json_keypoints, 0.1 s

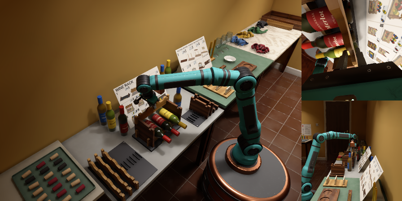R 561 505 193, 2 -34 -94, 100 8 0, 26. Base. Camera -187 1205 1085, 57 -52 -64, -67 -75 1
{"arm": {"points": [558.3, 545.8, 305.4, 538.5, 503.0, 192.8, 584.1, 506.6, 192.6]}, "base": [0.0, 0.0, 0.000]}

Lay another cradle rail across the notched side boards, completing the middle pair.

{"arm": {"points": [545.5, 579.4, 351.9, 531.5, 534.7, 239.1, 576.4, 543.5, 239.4]}, "base": [0.0, -0.1, 0.000]}
